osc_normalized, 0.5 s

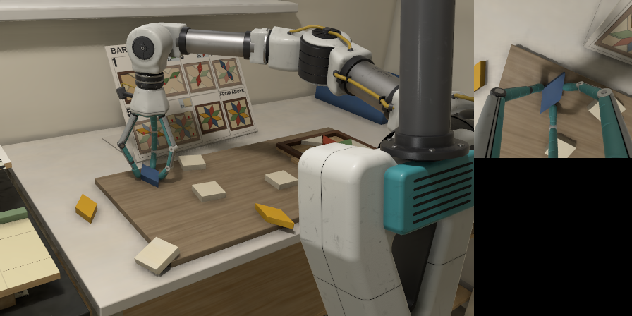R 703 22 812, 0 0 -100, -8 -100 0, 45, tips 0 -28 200, 25 15 200, -26 15 200. Base. Camera -221 446 1316, 74 -53 -41, -56 -83 7

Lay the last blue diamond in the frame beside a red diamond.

[-0.041, -0.322, 0.224, 0.002, 0.002, 0.102, 0.65, 0.000, 0.000, 0.000, 0.000, 0.000, 0.000, 0.000, 0.000, 0.000, 0.000, 0.000, 0.000]
